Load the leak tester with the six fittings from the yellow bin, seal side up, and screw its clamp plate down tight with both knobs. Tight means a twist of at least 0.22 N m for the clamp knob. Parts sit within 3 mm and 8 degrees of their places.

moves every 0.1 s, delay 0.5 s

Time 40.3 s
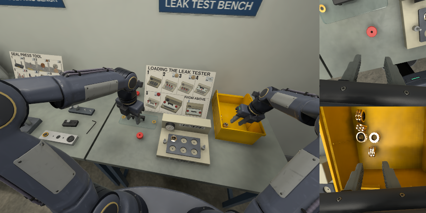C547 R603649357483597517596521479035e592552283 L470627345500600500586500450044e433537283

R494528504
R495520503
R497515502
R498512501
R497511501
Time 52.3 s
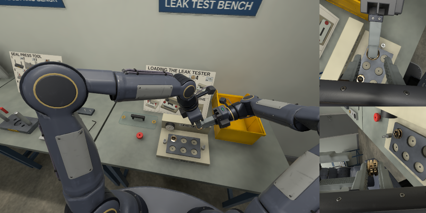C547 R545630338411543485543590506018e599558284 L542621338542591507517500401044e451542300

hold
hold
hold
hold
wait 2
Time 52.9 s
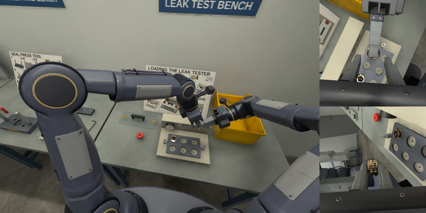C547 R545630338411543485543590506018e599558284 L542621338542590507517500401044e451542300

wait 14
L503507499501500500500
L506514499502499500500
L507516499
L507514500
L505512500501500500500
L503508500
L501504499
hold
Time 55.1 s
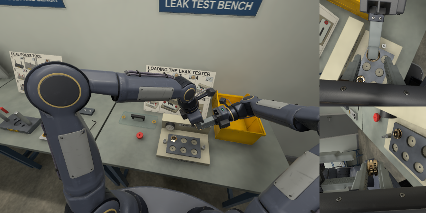C547 R545630338411543485543590506018e599558284 L543624338542590508518501402044e453542301

hold
L499499499500500500460
L499499499500500500460
L499499500500500500460
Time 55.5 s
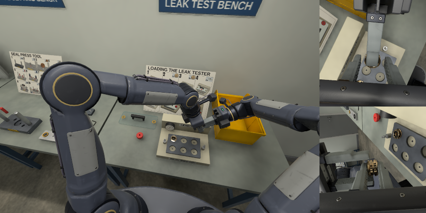C547 R545630338411543485543590506018e599558284 L546630338542590510518502402044e456543303

hold
L499499499500500499468
hold
hold
hold
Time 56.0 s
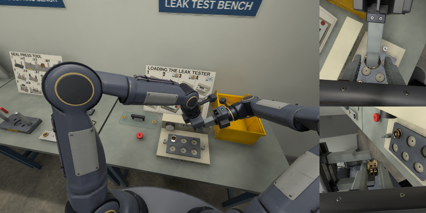C547 R545630338411543485543590506018e599558284 L546630338542590509518502402039e457543303

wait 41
R499500499500500500514
R499500499500500500511
hold
hold
hold
hold
R503497499
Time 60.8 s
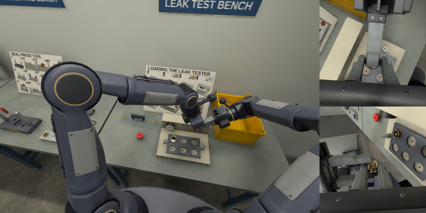C547 R545630338411543485543590506018e599558284 L546630338542590509518502402030e456543304

R512493501
R523488505502499498500
R535484512507497492500
R542484518512494485500
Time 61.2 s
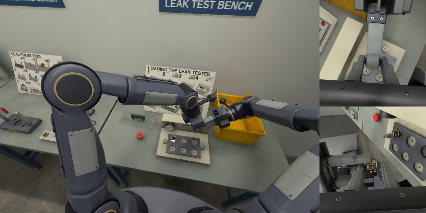C547 R545630338411543485543590506029e599558284 L546630338542590509518502402030e456543304

R544486523516491478500
R542492526518489474514 L496506500500500503500
R543496528518486472500 L489521501498500510500
R542505527516485472500 L483534502496500517500
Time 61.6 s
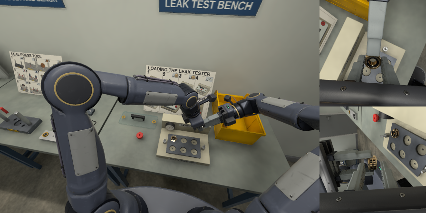C547 R552627340412546485545589509029e600558283 L546630338542590509518502402030e456543304

R544516528515484470500 L478544503495500522500
R543529527513484472500 L477546503496500522500
R540542525511484473500 L480544502496500519500
R535550522508485476500 L485537501497500513500
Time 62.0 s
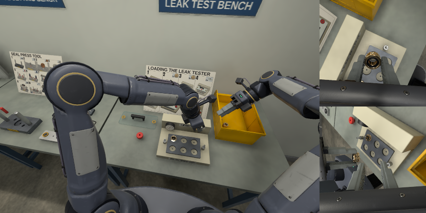C547 R572622351434575488567565536029e597556283 L545632339539592509518502402030e457544304

R529550518506487480500 L491529500499500507500
R521541513504490484500 L496519499
R510521506 L499508499
hold
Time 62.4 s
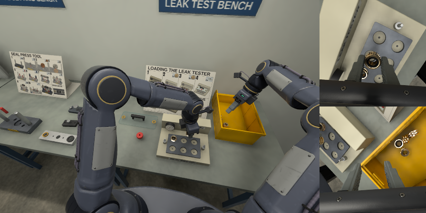C547 R591631363472596495574525562043e593557289 L536651340509600502517500402030e469549310

R499500499501500499500
R498500499 L499499499
hold
hold
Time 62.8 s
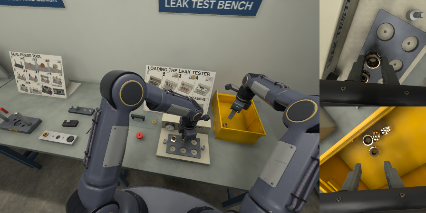C548 R602650369499600499566502575043e591563297 L533663340500600500517500402030e477555314

hold
R498498499
hold
hold
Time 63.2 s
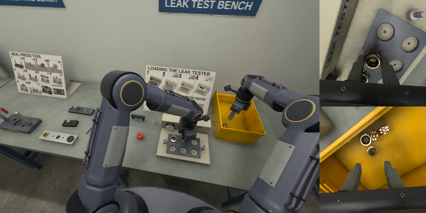C548 R603651370500600500566500575043e591563297 L533663340500600500517500402030e477555314

hold
R499517500 L499500499
R500535500 L499502499
R500537499 L498503499
R500529499 L498503499
R499521499 L498503499
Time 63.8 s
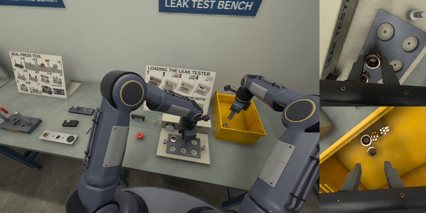C548 R602650370500600500566500575043e591563297 L533663340500600500517500402030e477555314

R499515499 L499504499
R499512499 L499503499
R499512499 L499502499
R499512499 L499502499
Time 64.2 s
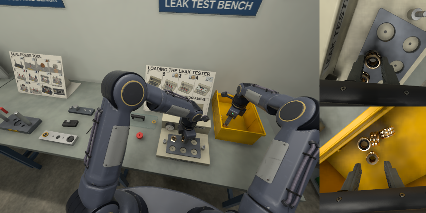C548 R602663370500600500566500575043e592568300 L533664340500600500517500402030e477556314

R500510499 L499502499
R500506499
hold
hold
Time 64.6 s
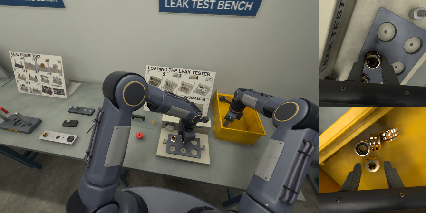C548 R602671370500600500566500575043e593571303 L533666340500600500517500402030e478556315

hold
hold
R498499499500500500460 L499499499500500500514
R499499499500500500460 L499499499500500500509
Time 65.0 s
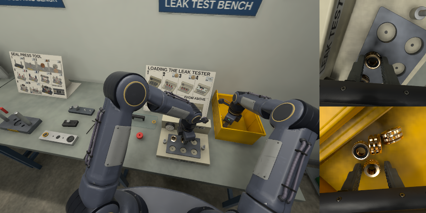C548 R603675370500600500566500575043e593573304 L533667340500600500517500402030e478557315

R499499499500500500460
hold
R499499499500500500466
hold
R499497499
R498491499500501499500 L499494499
R498482499 L499487499
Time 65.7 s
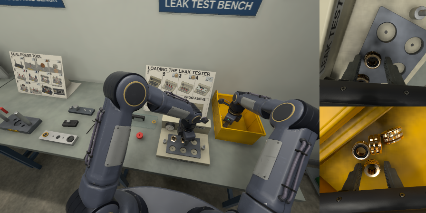C548 R603675370500600500566500575034e593573304 L533666340500600500517500402044e478557315

R499470499 L499480499
R499460499 L499475499
R498454499 L499473500
R498454499 L499474500
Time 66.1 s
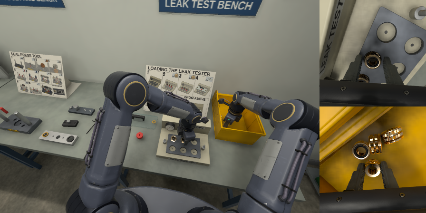C548 R603674370500600500566500575030e593573304 L533666340500600500517500402039e478557315

R499469499 L499482499
R499489499
hold
hold
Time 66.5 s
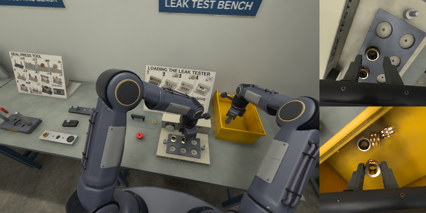C547 R602661370500600500567500575030e592567301 L533657340500600500517500402039e476553313

R487481494502501510500 L500491499499507493505
R475461488504502520500 L501482499499514486500
R468449484505502525500 L501477499500518481500
R465446483505502529500 L503476499500520479500
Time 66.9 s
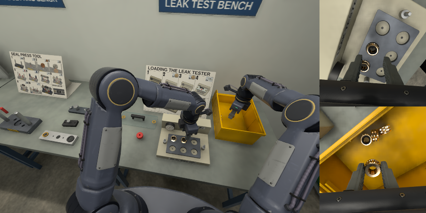C547 R602650370500600500567500575030e590563297 L533651340500600500517500402039e473551311

R462449482504502532500 L503474500501520478500
R461458481504502534500 L502474499503519478500
R459468480504502536500 L502473499505519477500
R460478479504502536500 L502473499506519477500
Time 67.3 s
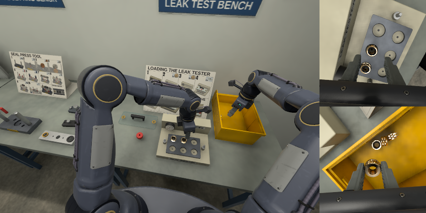C548 R596640367482598504567510574030e593560292 L534647340513599498504498400044e467550311

R461485479504502536500 L502472500508518477500
R462489480504502535500 L502472499509516477500
R463491480503501536500 L502472499510516476500
R465491479503500536500 L501472499511515476500
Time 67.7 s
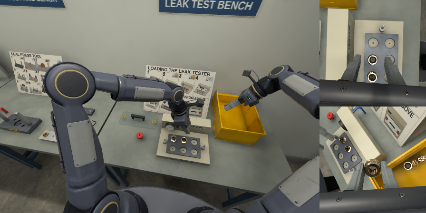C547 R580620359440579511559535573030e599555279 L535636340543590493474505403044e448550312

R467491480503500535500 L501472499512513476500
R468490479503500534500 L501472499513511476500
R471490480503500533500 L500473500513509477500
R477492483502500528500 L500477499512507481500
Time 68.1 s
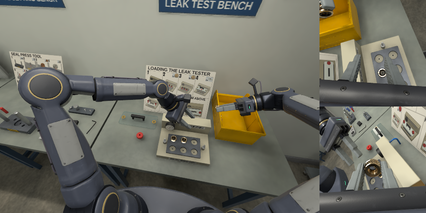C547 R563614351409537517537556574030e606557272 L537624340569571488456529415044e431555314

R486495489501500517500 L500486499507504488500
hold
L500499498500501499500
hold
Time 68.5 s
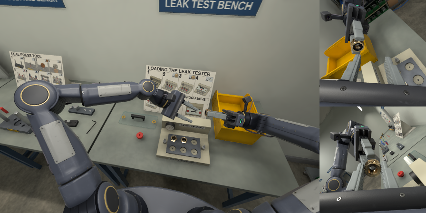C547 R549611342403486517505563577030e616567272 L537611340588546485457559432044e416568318

hold
hold
hold
hold
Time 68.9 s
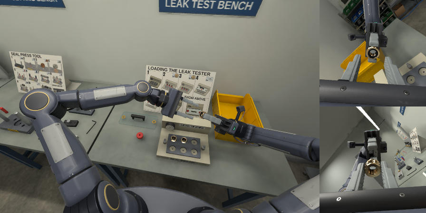C547 R544609339408466517491562578030e621577275 L537607340593534484464571439044e410578321

L500499498
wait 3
L510503497500500501500
L520507495500501502500
L521507495
L515505496
L507503497
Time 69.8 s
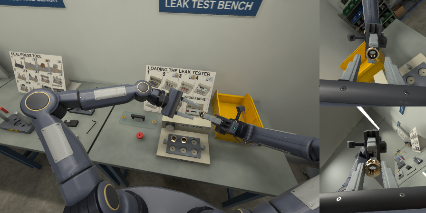C547 R544609339408466517492562578030e621576275 L537607340593534484463571440044e410578322

hold
hold
L499499499500500500460
L500499499500500500460
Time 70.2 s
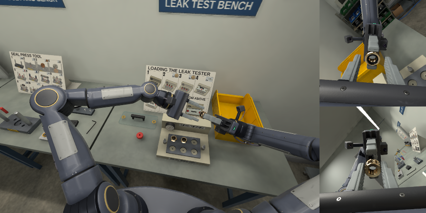C547 R544609339408466517492562578030e621576275 L544609339592536483461570440044e416578325

L500499499501500500460
hold
L499499499500500500469
hold
hold
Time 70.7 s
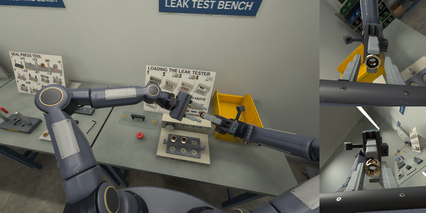C547 R544609339408466517492562578030e621576275 L546610338592536483461570440044e418578326

hold
hold
hold
R499500499501500500514
R499500499501500500511
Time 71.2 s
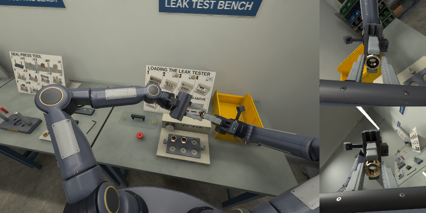C547 R544609339408466517492562578030e621576275 L546610339592536483461570440030e418578326

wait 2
R505501498
R514505496
R525508498496499497500
R534510504490498492500
R535510512484497486500
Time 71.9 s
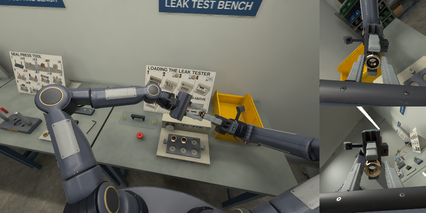C547 R544609339408466517492562578041e621577275 L546610339592536483461570440030e418578326

R532509519478497481500
R529506523474499479495 L500509498501500506500
R529505524473501478500 L501525498503500516500
R530506524473503478500 L503537497505500526500
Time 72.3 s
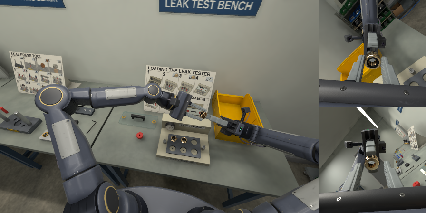C547 R552612339406470517493565576041e622577273 L546610339592536483461570440030e418578326

R530506524474506479500 L502542498506500531500
R531507524474509478500 L501544499507500533500
R531509523475511478500 L500543499507499532500
R531516524476513478500 L499542499507499533500
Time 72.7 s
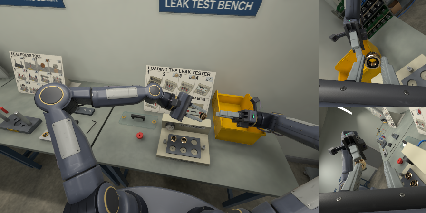C548 R567616347402504519513586549041e617569273 L546613338589542483456568441030e419576326

R531526523478514479500 L498541499507500533500
R533537524479516478500 L499542499507500532500
R532547523481517478500 L499542499506500530500
R529551521484517479500 L498539498504500524500
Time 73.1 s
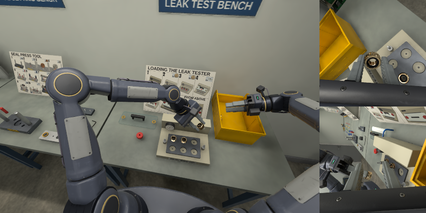C547 R581619358412543519545589510036e609563278 L547632338561578488430546446030e439559321

R527550519487517481500 L498532498502500513500
R519536513491513486500 L498521498501500504500
R507518505 L499510498
R500504500
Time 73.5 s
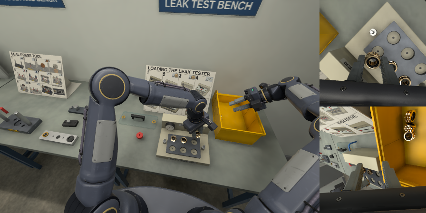C547 R595632369435574517568567471036e604565288 L547650338518598497415514449030e467556318

hold
hold
hold
R491515501 L498501500
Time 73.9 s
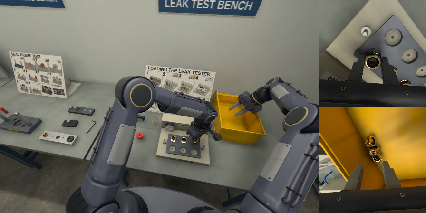C548 R606649376457589514572543446036e599573299 L547663338500600500414500449030e483562318

R484530503 L498502500
R483531503 L498503500
R486525502 L498503500
R490518501500500499500 L498503500
R492513501 L499503500
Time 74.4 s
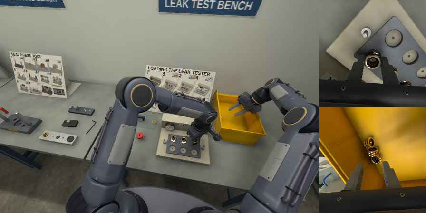C548 R606650376457589514573543446036e599573300 L547663338500600500414500449030e483562319

R494509501 L499503499
R495508501500501500500 L499502499
R495507501 L499502499
R494508500 L499502499
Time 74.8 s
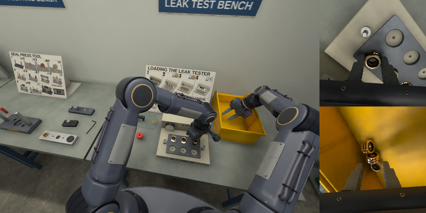C548 R600663377457589514573543446036e598577303 L547664338500600500414500449030e483563319

R494508500
R495507500
R497503500
hold
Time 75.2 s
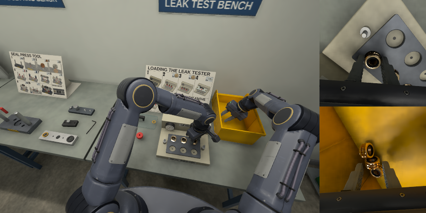C548 R597668378458590514573542446036e597579305 L547666338500600500414500449030e484564320

hold
R499499499500500500464 L499499499500500500515
L499499499500500500509
hold
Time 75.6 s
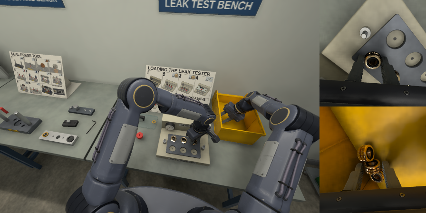C548 R596672379458590514572542446036e597580306 L547667338500600500414500449030e484564320

hold
hold
hold
hold
hold
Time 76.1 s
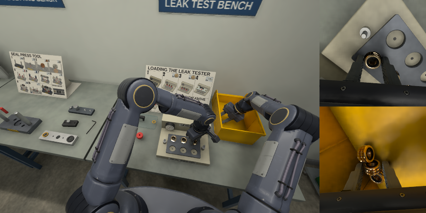C548 R595672379458590514572542446036e597581306 L547667338500600500414500449041e484564320

R500495499 L499496500
R504489498500499500500 L498490500
R509478497 L499484499
R513468495 L499478499
R517460493 L499474499
R519456493 L499472499
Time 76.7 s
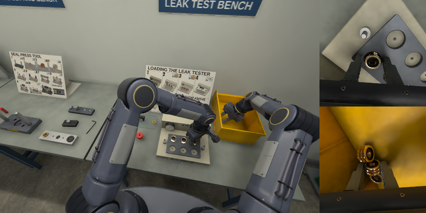C548 R595672379458590514572542446030e597581306 L547667338500600500414500449039e484564320

R515464494 L499478498
R507482496 L499488499
R501496499
hold
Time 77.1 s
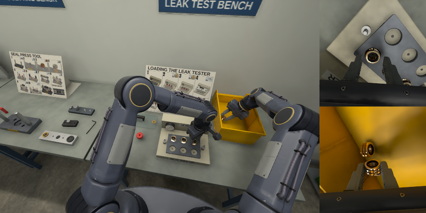C548 R599664378458590513573543446030e598577303 L547660338500600500414500449039e482561318

hold
R486484491507491501500 L498495499500505497505
R473469483514481502500 L497490500500510495500
R465462478518476501500 L495485500500514493500
